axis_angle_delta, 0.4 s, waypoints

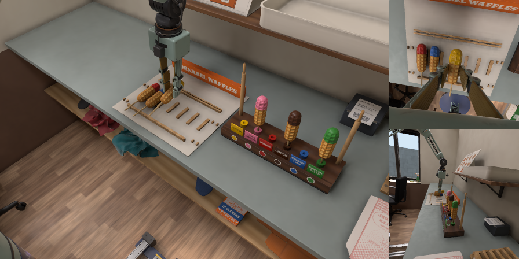R 835 102 896, -7 6 -100, 2 -100 -6, 37. Camera 252 -576 1622, 48 47 -74, 65 -76 -7

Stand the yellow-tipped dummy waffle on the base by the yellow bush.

position: 1.4 -9.4 4.6; rotation: -0.12 -0.99 0.07 28.2; gripper: 3.3
